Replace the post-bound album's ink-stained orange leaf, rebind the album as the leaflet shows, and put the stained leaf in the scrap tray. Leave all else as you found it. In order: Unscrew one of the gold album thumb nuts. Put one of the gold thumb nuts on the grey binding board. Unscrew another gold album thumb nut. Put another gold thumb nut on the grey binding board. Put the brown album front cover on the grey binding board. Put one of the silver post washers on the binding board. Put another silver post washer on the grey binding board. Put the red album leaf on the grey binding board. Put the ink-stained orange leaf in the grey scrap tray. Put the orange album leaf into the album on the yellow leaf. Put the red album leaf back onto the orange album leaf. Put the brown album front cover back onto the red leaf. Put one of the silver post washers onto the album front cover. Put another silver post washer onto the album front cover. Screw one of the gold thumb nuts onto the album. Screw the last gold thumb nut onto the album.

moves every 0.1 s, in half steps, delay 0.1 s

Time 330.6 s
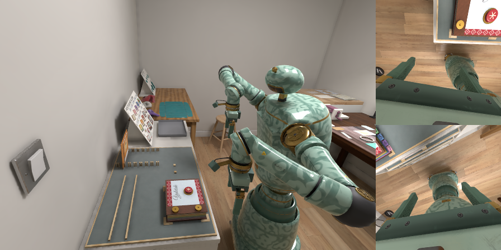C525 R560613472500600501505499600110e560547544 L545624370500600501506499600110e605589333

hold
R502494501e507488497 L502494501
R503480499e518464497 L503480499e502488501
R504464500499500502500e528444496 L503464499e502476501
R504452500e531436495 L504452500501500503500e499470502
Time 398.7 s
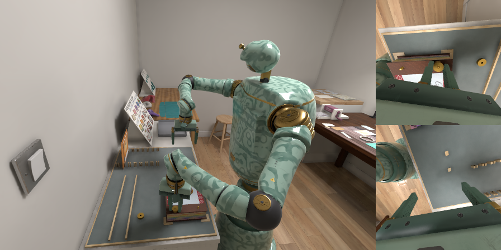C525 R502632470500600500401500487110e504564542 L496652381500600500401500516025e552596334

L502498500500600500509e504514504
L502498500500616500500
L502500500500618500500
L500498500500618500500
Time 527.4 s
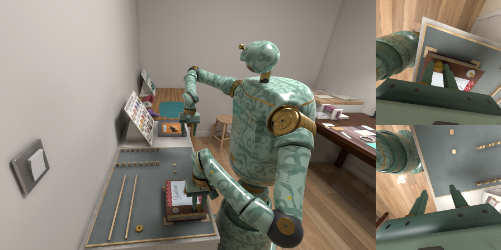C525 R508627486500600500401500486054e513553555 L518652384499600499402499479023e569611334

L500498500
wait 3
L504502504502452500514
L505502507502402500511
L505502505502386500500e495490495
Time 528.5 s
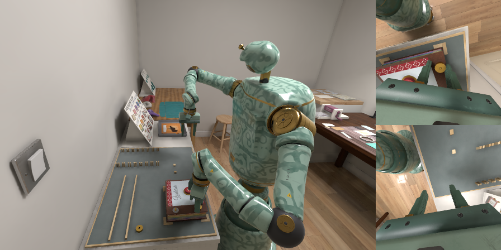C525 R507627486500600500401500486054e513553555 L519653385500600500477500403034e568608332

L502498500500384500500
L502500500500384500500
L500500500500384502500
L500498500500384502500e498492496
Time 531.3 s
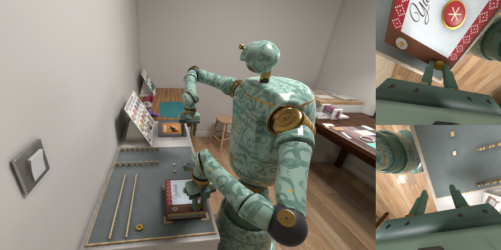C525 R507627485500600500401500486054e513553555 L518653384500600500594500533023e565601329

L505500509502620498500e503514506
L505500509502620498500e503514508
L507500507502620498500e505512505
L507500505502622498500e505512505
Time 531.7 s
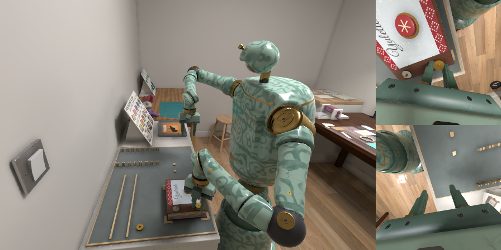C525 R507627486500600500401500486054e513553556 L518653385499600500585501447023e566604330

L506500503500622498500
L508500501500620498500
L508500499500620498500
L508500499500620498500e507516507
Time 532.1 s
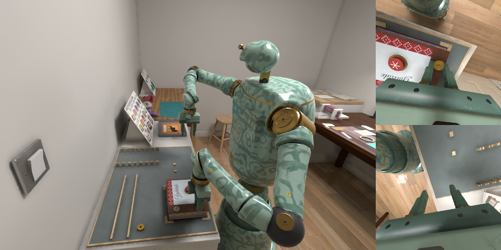C525 R507627486500600500401500486054e513553556 L518653386499600501511501401023e567606331

L506500497500620498500e509518509
L505500495500620500500
L505500493498620500500
L503500492498620500500e505514507
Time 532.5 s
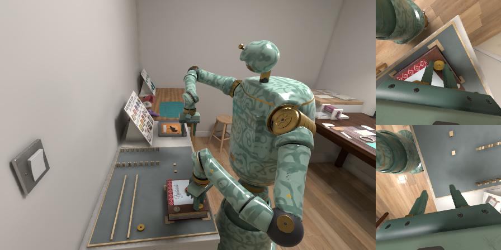C525 R507627486500600500401500486054e513553556 L519653386499600502429501429023e568609333

L501500492498612500500e505516509
L499500492498570500500
L499500492498526500500
hold
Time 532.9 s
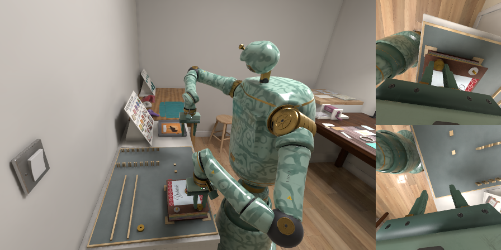C525 R508627486500600500401500486054e513553555 L519653386500600502401500486023e569612334

hold
L500500498500500500500
hold
hold
hold
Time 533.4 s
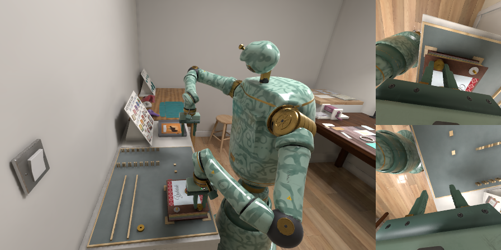C525 R508627486500600500401500486054e513553555 L519653386500600502401500486023e569612334

L500500500500500500500
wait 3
L500500496498452500515
L497500492498404500511
L497500494498386500500e495486491
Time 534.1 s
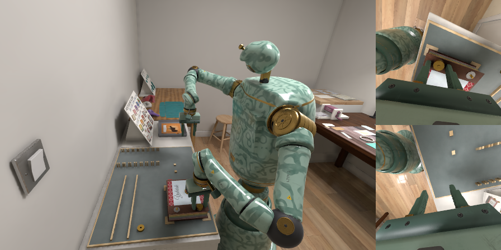C525 R507627486500600500401500486054e513553555 L519653386500600501408500461035e569611334

L500498498500382500500
L502498500500382500500
L500498500500382500500e495488495
L500498500500382500500
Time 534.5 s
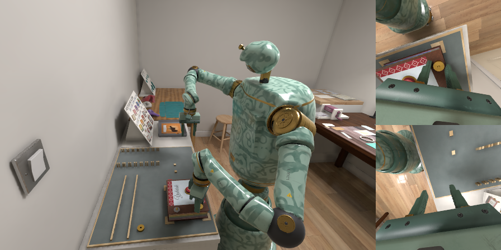C525 R507627486500600500401500486054e513553555 L519653385500600501472501404034e568608331

L502498500500382500500
L500498500500384500500
L500500500500384500500e496494496
L500500500500382500500
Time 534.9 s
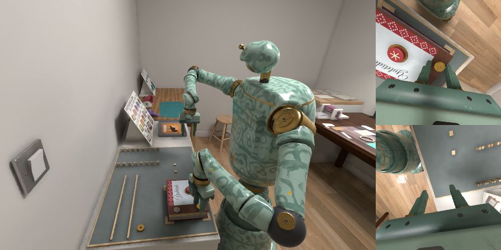C525 R508627486500600500401500486054e513553555 L519653385500600501558501418034e567605330

L502498500500382500500
L500498500500382500500
L502500502500382500500e498494498
L500498502500384500500
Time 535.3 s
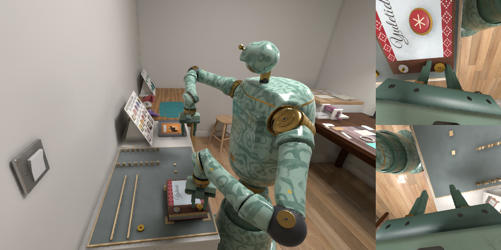C525 R508627486500600500401500486054e513553556 L519653385500600501600500495034e566602329

L500498502500384500500
L500500500500382500500
L502500500500382500500
L502498500500384500500e500494498
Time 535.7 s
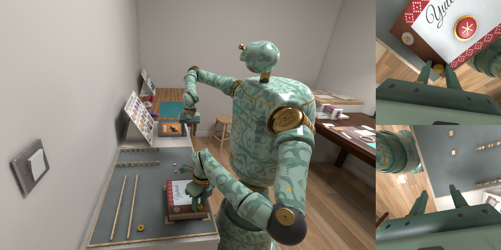C525 R507627486500600500401500486054e513553555 L519653386500600500566500575034e565600328

L500498500500384500500
L500500500502382500500
L500498500500382500500
L502498500500382500500
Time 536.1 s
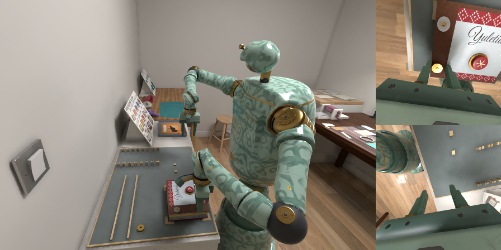C525 R507627486500600500401500486054e513553555 L519653385500600501483499599034e564599328

L502498500500400500466e500498498
L500498500500482500500
L500500502500572500500
L500500502502612500500
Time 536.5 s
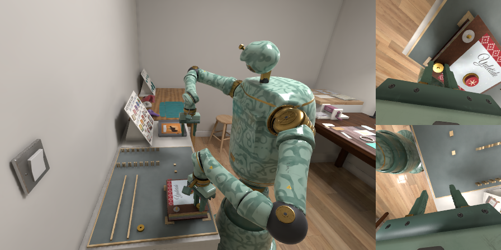C525 R508627486500600500401500486054e513553555 L519653385500600500448500585025e564598327

L500500502502618500500
L500500502500620500500
L500500500500618500500e506514503
L500500500502616500500
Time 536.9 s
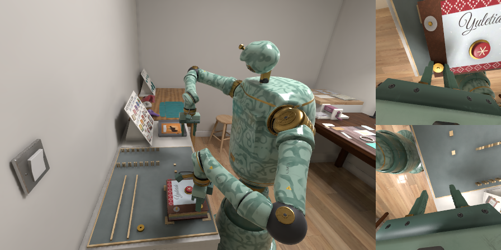C525 R508627486500600500401500486054e513553556 L519653385500600500534500594025e564599328

L500500500500618500500
L500500498500618500500
L500500498500616500500
L498500498500616500500e505514505
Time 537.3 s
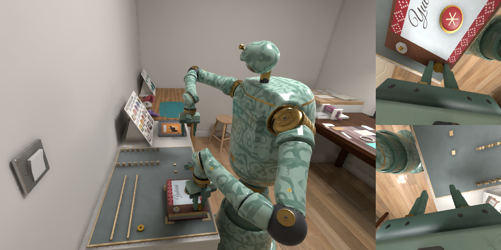C525 R508627486500600500401500486054e513553556 L519653386500600501595500532025e565601329

L498500498500618500500
L498500498500618500500
L496500498498618500500
L496500498498618502500e505514507
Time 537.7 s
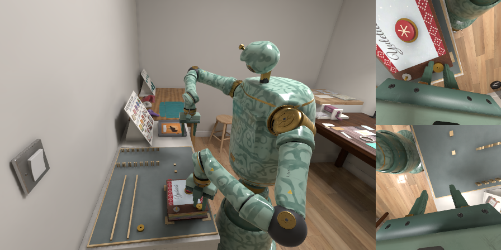C525 R508627486500600500401500486054e513553555 L520653386500600501584500446025e566603329

L496500498500616502500
L494500499500616502500
L494500501500618502500e505514507
L494500501500618502500
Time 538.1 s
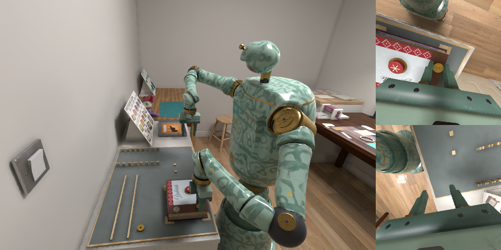C525 R508627486500600500401500486054e513553555 L520653385500600500510500401025e567605330

L494500501500618500500
L494500501502618500500e505518509
L494500503502616502500
L494500503502616502500
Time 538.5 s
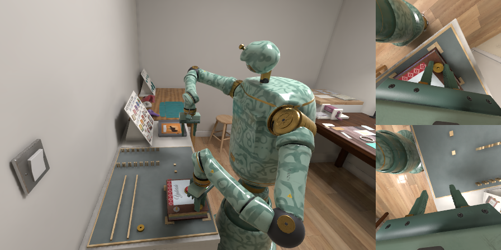C525 R508627486500600500401500486054e513553555 L520653385501600500428501430025e568608332

L496500502502610502500e505518511
L496500504502568502500
L496500504502524500500
hold
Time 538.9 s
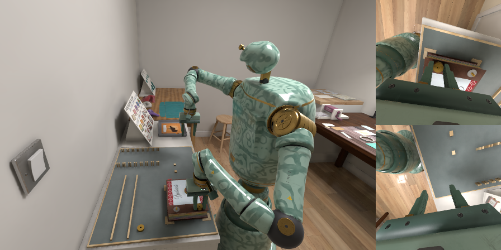C525 R508627486500600500401500486054e513553556 L519653385500600500401500486025e569611333

hold
L500500500500500500500
hold
hold
hold
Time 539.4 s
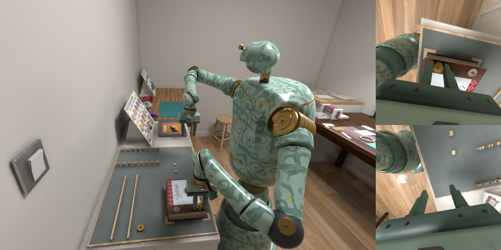C525 R508627486500600500401500486054e513553556 L519653385500600500401500488025e569611333

L498500502500448500515
L496500504500398502509
L498500502500382502500e495488495
L502498500500382500500
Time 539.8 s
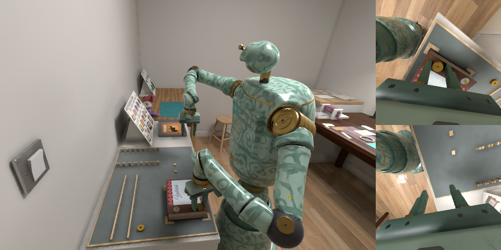C525 R507627486500600500401500486054e513553556 L519653385500600500418500442034e568610333

L502498500500382500500
L500500500500382500500e495490495
L500500500500382500500
L500498500500384500500
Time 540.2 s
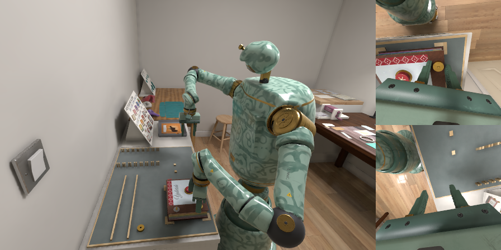C525 R507627486500600500401500486054e513553556 L519653385500600501495501400034e567607331

L502498502500382500500
L502500500500382500500e498494496
L500500500500384500500
L500498500500382500500
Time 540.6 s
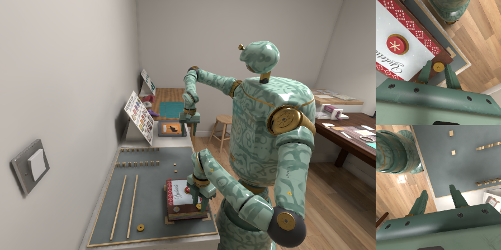C525 R508627486500600500401500486054e513553556 L519653385500600501575501434034e566604330

L500498500498382500500
L502500500498382500500e498492498
L500500500500382500500
L500500502502384500500
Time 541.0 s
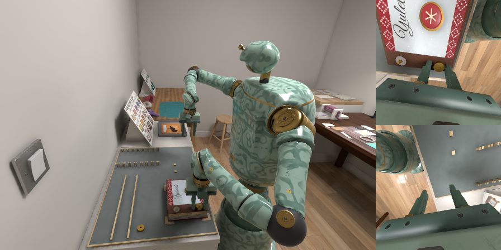C525 R507627486500600500401500486054e513553556 L519653385500600500598500518034e565602329

L500498500500384500500
L500498500500382500500
L502500500500384500500e500496498
L502498500500382500500
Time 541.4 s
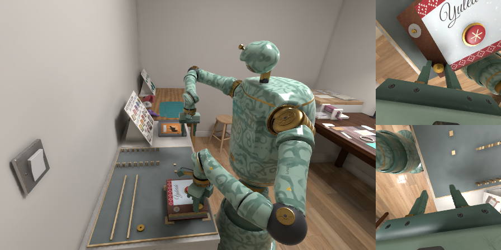C525 R507627486500600500401500486054e513553555 L519653385500600501548500588034e564600328

L502498502500382500500
L500500500500384500500
L500500500500384500500
L502498500500398500466
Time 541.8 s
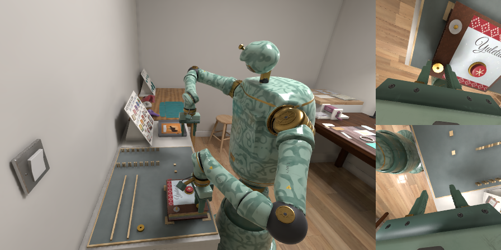C525 R507627486500600500401500486054e513553555 L519653385500600500461500592034e564598327

L500498500500482500500e502504500
L500498502500572500500
L500498502500612500500
L500498502500618500500
